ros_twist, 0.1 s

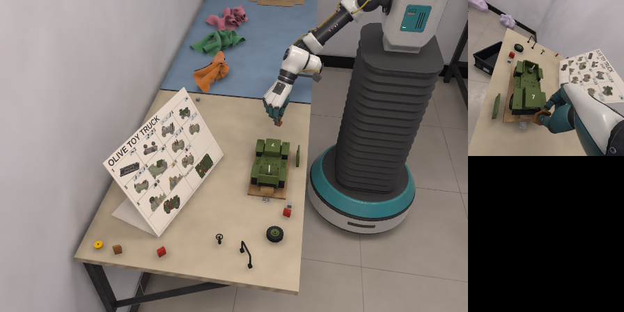R 495 -464 930, 1 0 -100, 88 -47 1, 0, tips 15 38 124, 17 55 125, 6 45 63, -10 42 56, -22 41 51. Base. Camera 1658 -400 1877, -70 -14 -70, -18 98 -1

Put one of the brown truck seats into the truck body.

twist: {linear: {x: 0.240, y: -0.042, z: 0.007}, angular: {x: -0.03, y: -0.02, z: 0.64}}
gripper: {position: 0.000}
thumb: {thumb_x: 0.000, thumb_y: 0.000, thumb_z: 0.000}
index: {index_x: 0.000, index_y: 0.000, index_z: 0.000}
middle: {middle_x: 0.000, middle_y: 0.000, middle_z: 0.000}
ring: {ring_x: 0.000, ring_y: 0.000, ring_z: 0.000}
little: {little_x: 0.000, little_y: 0.000, little_z: 0.000}
cmd_vel: {linear: {x: 0.000, y: 0.000}, angular: {z: 0.00}}
